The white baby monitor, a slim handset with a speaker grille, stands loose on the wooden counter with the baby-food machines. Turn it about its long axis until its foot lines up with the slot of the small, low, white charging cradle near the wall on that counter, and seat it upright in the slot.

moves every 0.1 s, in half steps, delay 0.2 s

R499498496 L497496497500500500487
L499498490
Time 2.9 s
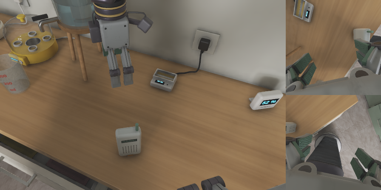C550 R521570253500600500529500404112e525528153 L485585350500600500529500404112e385540364

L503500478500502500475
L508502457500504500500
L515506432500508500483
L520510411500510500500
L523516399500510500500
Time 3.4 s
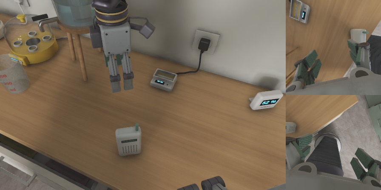C550 R521570253500600500529500404112e525529153 L486586344500600499528500404084e387538364

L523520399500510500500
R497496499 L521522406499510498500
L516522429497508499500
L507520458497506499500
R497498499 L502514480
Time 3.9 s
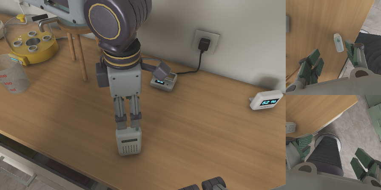C550 R521570253500600500529500404112e525528153 L492591320499600501519501402073e399523359

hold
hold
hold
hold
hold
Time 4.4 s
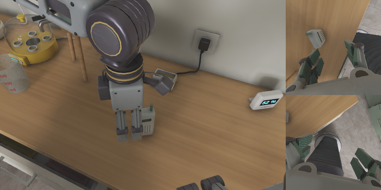C550 R521570253500600500529500404112e525528153 L493594317500600500517500401073e402521358

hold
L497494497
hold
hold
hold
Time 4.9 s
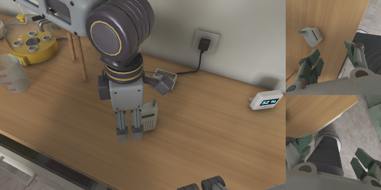C550 R521570253500600500529500404112e525528153 L493593317500600500517500401073e402521358

hold
L505498509500498500500
L514502523500496500500
L526506546500492500500
L537508564502488499500
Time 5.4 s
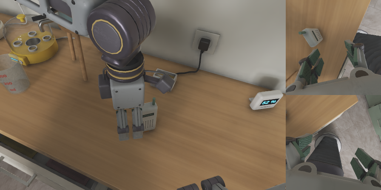C550 R521570253500600500529500404112e525528153 L494594319500600499518500402073e402521358

L542516572502486499500
L540528569502488499488
L526552544500492500500
L511570520501496497481
L501566502
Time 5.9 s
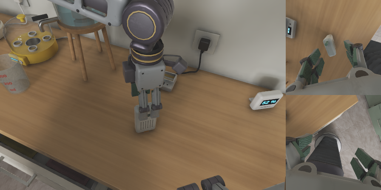C550 R521570253500600500529500404112e525528153 L503599335499600500528500404063e407523359

L499546498501500497496
L499526496
L499512496
L499502496500500500500
L497498497
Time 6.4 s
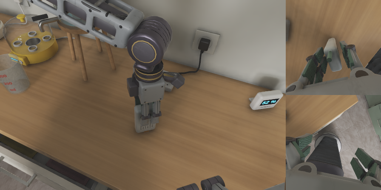C550 R521570253500600500529500404112e525528153 L504613336500600500528500404048e411526361

hold
L497496499500500500468
hold
L499498498
hold
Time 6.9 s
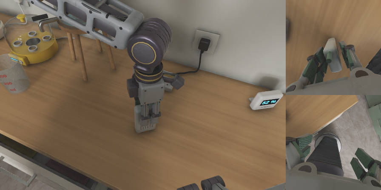C550 R521570253500600500529500404112e525528153 L504613336500600500528500404038e411526361

hold
hold
L499482496
L497462497
L499432498
L497412497
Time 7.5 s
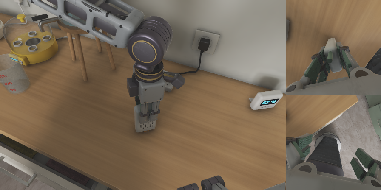C550 R521570253500600500529500404112e525528153 L504612336500600500528500404028e411526361

L497420497
L497444497
L499472498
hold
hold
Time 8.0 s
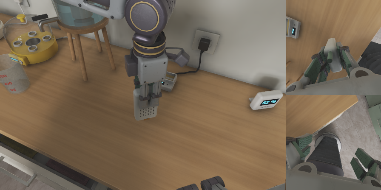C550 R521570253500600500529500404112e525528153 L504595336500600500528500404028e407523359

L497496497
L497494499
L503492509502504499500
L508490525500510500500
L517488549500520500500
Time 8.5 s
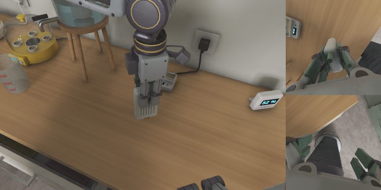C550 R521570253500600500529500404112e525528153 L504595336500600500528500404028e407523359

L527486573500528500500
L532486588500532500500
L534490594500534500500
L535492596501536497500
L535496596501536497500
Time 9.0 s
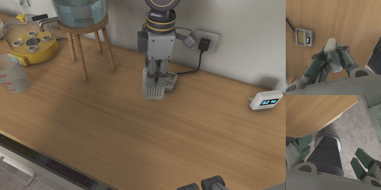C550 R521570253500600500529500404112e525528153 L510593354499600499507499400028e410525361

L535502596501536497500
L534510594502536499500
L532522586502534499500
L527534573501530497500
L517534549501522497500
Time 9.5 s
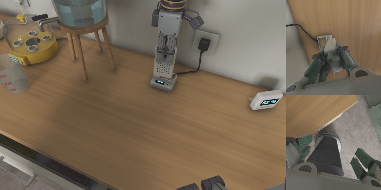C550 R521570253500600500529500404112e525528153 L520594380499600499474499403028e419528362

L508526525502516499500
L504510507
hold
hold
L497496497
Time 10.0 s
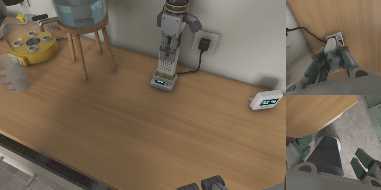C550 R521570253500600500529500404112e525528153 L523602390499600500460499408028e426532363

hold
hold
hold
L496494495
hold
L497496497
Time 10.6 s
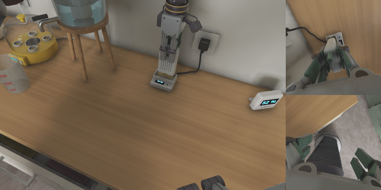C550 R521570253500600500529500404112e525528153 L523602390499600500460500408028e426532363

hold
hold
hold
L497500499
L496504499
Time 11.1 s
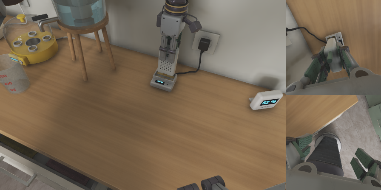C550 R521570253500600500529500404112e525528153 L523602389499600500460500408028e426532363

L496506499
L497504499
L497504499
L497506499
L497506497499500498500
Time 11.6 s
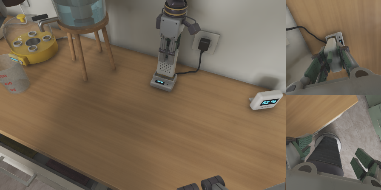C550 R521570253500600500529500404112e525528153 L523604390499600500460499408028e426533363

L497506497
L499504496
L499504498
L499504498
L497504497
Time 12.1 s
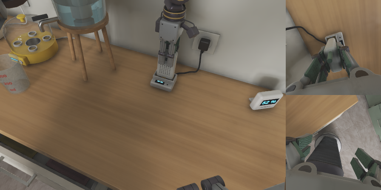C550 R521570253500600500529500404112e525528153 L522607390500600499460499408028e425534364

L497500497
hold
hold
L497500497498500501514
hold
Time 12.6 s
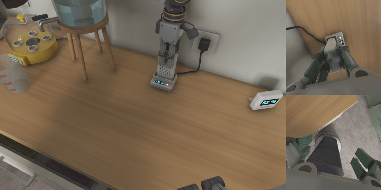C550 R521570253500600500529500404112e525528153 L523608390500600500460500408028e426534364

L497498499500500500500
hold
L499492496500500500512
L499484496
L499472496500500500516
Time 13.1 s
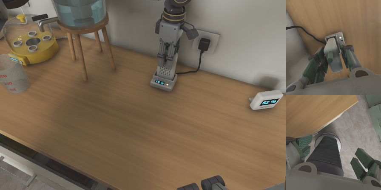C550 R521570253500600500529500404112e525528153 L522608390500600499460499408050e426534364

L497448497
L497426497
L499416496
L499420496
L499438498
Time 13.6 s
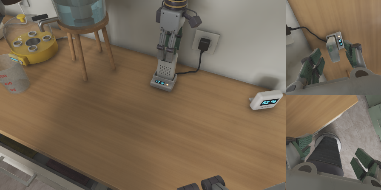C550 R521570253500600500529500404112e525528153 L522597390500600499460499408066e425532363

L497460499
L497480499
hold
hold
hold
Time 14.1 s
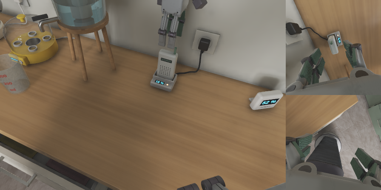C550 R521570253500600500529500404112e525528153 L523586390500600499460499408066e426528361

hold
hold
hold
hold
hold
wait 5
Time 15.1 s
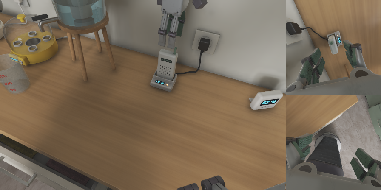C550 R521570253500600500529500404112e525528153 L523586390500600499460499408066e426528361

hold
hold
hold
hold
hold
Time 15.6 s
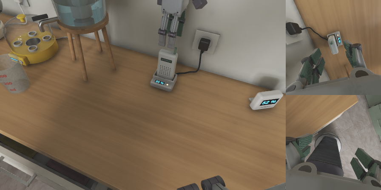C550 R521570253500600500529500404112e525528153 L523586390500600499460499408066e426528361

done
